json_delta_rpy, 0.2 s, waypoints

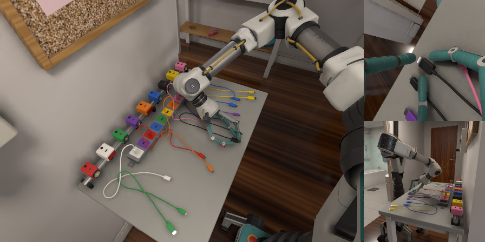R 322 -260 16, -73 0 -68, 68 0 -73, 31, tips 0 -21 199, 19 4 197, -24 10 197. Base. Camera 277 201 681, 32 -53 -79, -88 -47 -4

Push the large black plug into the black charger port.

{"arm": {"position": {"x": 0.2, "y": -0.1, "z": -2.1}, "rotation": {"roll": 0.0, "pitch": 0.3, "yaw": -0.5}, "grip": 0.29, "thumb": {"thumb_x": 0.0, "thumb_y": 0.4, "thumb_z": 0.1}, "index": {"index_x": 7.1, "index_y": 18.3, "index_z": 3.0}, "middle": {"middle_x": -8.2, "middle_y": 13.4, "middle_z": 3.0}}, "base": {"forward": -0.1, "left": 0.5, "turn_left": 0.0}}
